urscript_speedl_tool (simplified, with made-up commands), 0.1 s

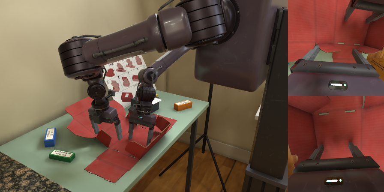R -12 615 966, -13 97 -23, -86 0 50, 84. L -141 552 908, 15 99 8, 86 -9 -50, 110. Base. Camera 632, 1 39 92, 100 -1 0

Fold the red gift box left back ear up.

right: speedl(in_tool([0.000, 0.000, 0.000, 0.00, 0.00, 0.00]), a=5)
right: rq_move(61)
left: speedl(in_tool([0.005, 0.067, -0.022, -0.04, -0.01, 0.01]), a=5)
left: rq_move(0)
set_base([0.000, 0.000, 0.00])
